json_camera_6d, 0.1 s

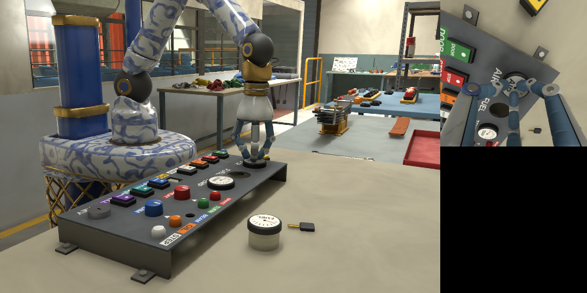R 81 23 945, -2 97 24, 84 15 -52, 14, tips 0 -17 143, 12 7 143, -12 7 143. Base. Camera 322, 1 -97 -24
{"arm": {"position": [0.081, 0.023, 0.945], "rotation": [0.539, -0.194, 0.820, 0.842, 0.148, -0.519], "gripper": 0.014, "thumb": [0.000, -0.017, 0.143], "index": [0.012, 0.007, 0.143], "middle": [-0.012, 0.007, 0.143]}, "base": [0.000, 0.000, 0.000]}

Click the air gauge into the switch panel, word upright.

{"arm": {"position": [0.084, 0.039, 0.947], "rotation": [0.539, -0.194, 0.820, 0.842, 0.140, -0.521], "gripper": 0.005, "thumb": [0.000, -0.012, 0.143], "index": [0.009, 0.005, 0.142], "middle": [-0.008, 0.004, 0.141]}, "base": [0.000, 0.000, 0.000]}
